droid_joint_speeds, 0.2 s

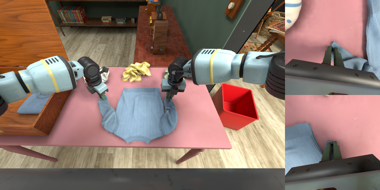R joints 117 21 -119 75 -80 62 -128, 575 -149 14, 0 1 -100, -2 -100 -1, 8. L joints 104 34 -96 78 83 -75 5, 577 225 15, 1 -1 -100, -65 -76 0, 9. Torso joints 416. Base. Head 0 52. Camera 183 0 536, 62 0 -79, 0 -100 0

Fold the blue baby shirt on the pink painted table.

[0.00, 0.01, 0.00, 0.01, -0.01, -0.01, 0.00, 0.96, 0.00, -0.02, 0.01, -0.04, 0.03, -0.03, -0.03, 0.94, 0.000, 0.000, 0.000, 0.00, 0.00, 0.00]
